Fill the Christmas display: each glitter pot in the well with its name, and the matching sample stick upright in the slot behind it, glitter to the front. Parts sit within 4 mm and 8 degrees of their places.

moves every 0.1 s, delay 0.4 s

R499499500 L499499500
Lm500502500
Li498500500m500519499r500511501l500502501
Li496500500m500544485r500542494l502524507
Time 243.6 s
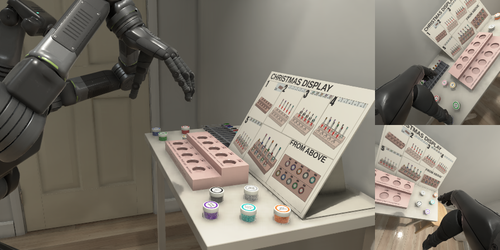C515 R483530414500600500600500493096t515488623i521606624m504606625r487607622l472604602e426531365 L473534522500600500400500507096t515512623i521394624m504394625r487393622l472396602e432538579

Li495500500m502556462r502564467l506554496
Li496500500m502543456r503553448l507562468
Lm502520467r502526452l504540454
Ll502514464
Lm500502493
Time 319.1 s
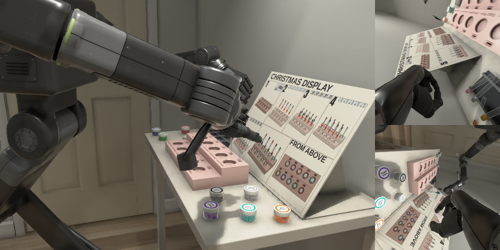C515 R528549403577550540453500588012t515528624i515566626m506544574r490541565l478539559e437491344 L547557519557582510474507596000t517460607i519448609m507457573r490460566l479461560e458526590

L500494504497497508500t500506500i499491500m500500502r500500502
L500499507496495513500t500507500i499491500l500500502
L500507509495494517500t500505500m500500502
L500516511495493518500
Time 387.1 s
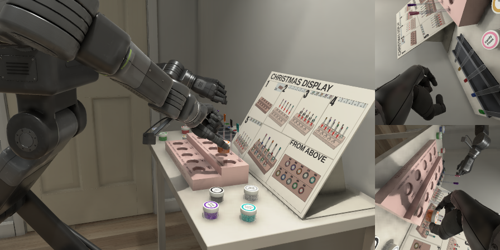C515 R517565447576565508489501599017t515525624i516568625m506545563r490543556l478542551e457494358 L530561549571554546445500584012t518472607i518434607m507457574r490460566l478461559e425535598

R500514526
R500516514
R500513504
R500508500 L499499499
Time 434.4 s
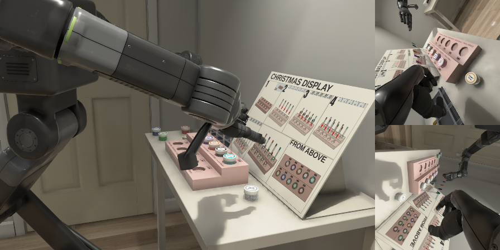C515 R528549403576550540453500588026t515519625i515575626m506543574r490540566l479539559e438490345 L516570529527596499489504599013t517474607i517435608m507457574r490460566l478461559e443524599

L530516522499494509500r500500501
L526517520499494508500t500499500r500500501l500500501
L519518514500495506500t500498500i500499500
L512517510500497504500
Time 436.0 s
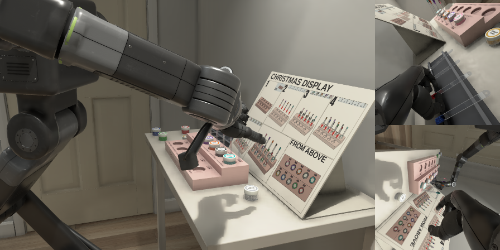C515 R529549403576550540453500588026t515519625i515575626m506543574r490540566l479539559e438490345 L540588548501600498472503596007t517469607i518438608m506457575r490460566l479461559e460533584

hold
hold
hold
Lt500495500i500505500
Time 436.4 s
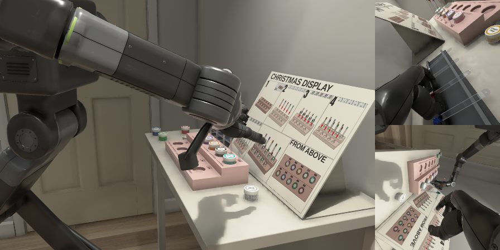C515 R529549403576550540453500588026t515519625i515575626m506543574r490540566l479539559e438490345 L539591548501600497472503596007t517469607i518438608m506457575r490460566l479461559e460535583

L499499500
hold
Li501505500
Li501505500
Lt500503499i500501499
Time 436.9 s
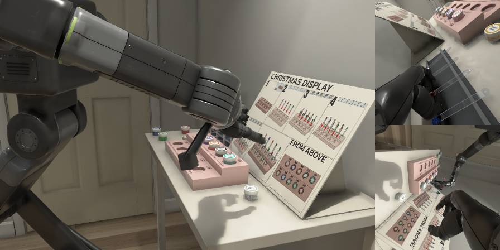C515 R529549403576550540453500588026t515519625i515575626m506543574r490540566l479539559e438490345 L540591548501600498472503596004t517467607i518439608m506457574r490460566l479461559e460535583

Lt500499498i500502498m500500498r500500498l500500499
Lm501500497r500500497l500500497
L499498500t501496499i501503499
L499496500i501504499m500500497r500500497
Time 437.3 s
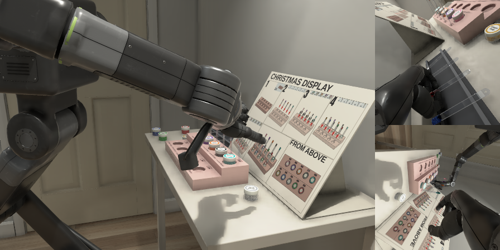C515 R529549403576550540453500588026t515519625i515575626m506543574r490540566l479539559e438490345 L540591548501600497472503596000t517465607i519443609m506457574r490460566l479461559e460535583

L499493500m500500497r500500497l501499498
L499489500m500500497l501499498
L499489500t500496498m500500497r500500497l501499498
L499491500i500503499m500500497l500500498
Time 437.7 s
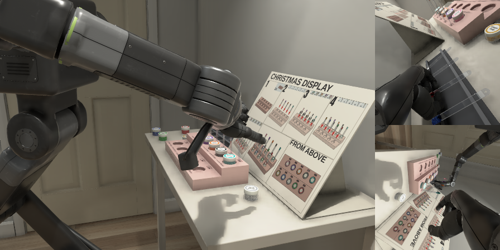C515 R529549403576550540453500588026t515519625i515575626m506543574r490540566l479539559e438490345 L540591548501600498472503596000t517465606i519444607m507457572r490460563l479461557e460535583

L499494500m500500497r500499498l500500498
hold
hold
Lt501495497m500499499r500499499l500499499
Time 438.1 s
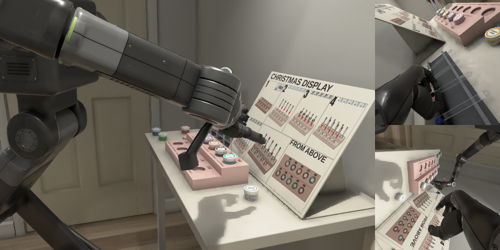C515 R529549403576550540453500588026t515519625i515575626m506543574r490540566l479539559e438490345 L539587548501600498472502596000t518465607i519445607m507457568r490460560l479460554e460533585

hold
L499498500
L498492498
L497484496500500499500
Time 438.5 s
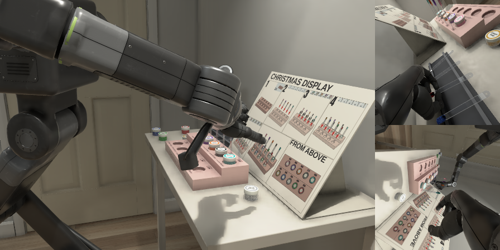C515 R529549403576550540453500588026t515519625i515575626m506543574r490540566l479539559e438490345 L539586548501600498472503596000t517465607i519445608m507457565r490459559l479460553e460533585

L495473492501500496500
L493464488502500493500
L491459483502500490500
L489458479503500487500
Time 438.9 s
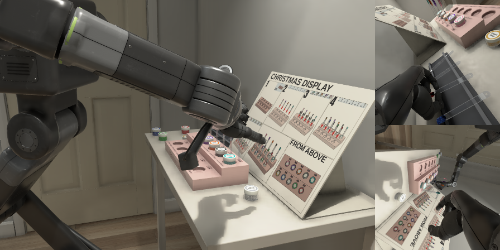C515 R529549403576550540453500588026t515519625i515575626m506543574r490540566l479539559e438490345 L539585547501600498472503596000t517465607i519445608m507456565r490458558l478459552e459532586

L489459476504500485500
L489460474504500484500
L488462471504500484500
L488464469504500484500
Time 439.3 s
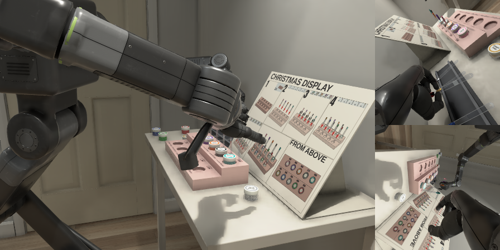C515 R529549403576550540453500588026t515519625i515575626m506543574r490540566l479539559e438490345 L537570542512599501472503596000t517465607i519445608m507456565r490458558l478459552e454528592

L489465467504500484500
L490467466504500484500
L490470463504500484500
L490474461504500485500
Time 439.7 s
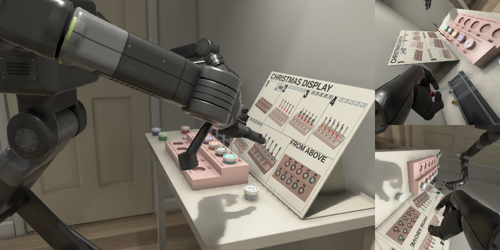C515 R529549403576550540453500588026t515519625i515575626m506543574r490540566l479539559e438490345 L533554531535594507472503596000t517465607i519445608m507456565r490458558l478459552e452524596

L490478458504500484500
L490482457504500484500
L490488456504500484500
L490492454504500483500
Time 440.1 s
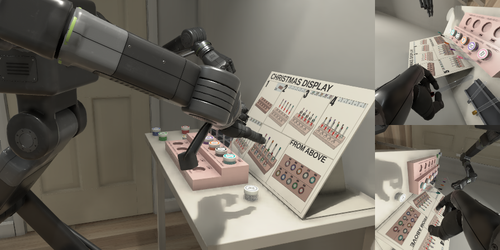C515 R529549403576550540453500588026t515519625i515575626m506543574r490540566l479539559e438490345 L531542519553584512473503596000t517465607i519445608m507456565r490458558l478459552e455525593

L490498453504500483500
L489502453504500483500
L488507453505500484500
L487511454505500484500
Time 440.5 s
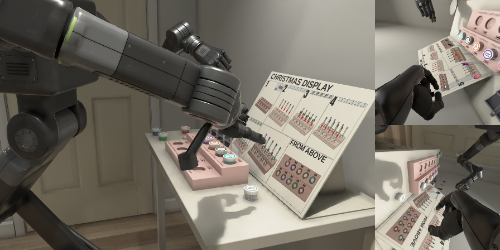C515 R529549403576550540453500588026t515519625i515575626m506543574r490540566l479539559e438490345 L527534498572567517474503596000t517465607i519445608m507456565r490458558l478459552e466535578

L487515457504500483500
L487519458504500483500e493523463
L486521460504500483500e491521466
L486524462504500483500e488520469
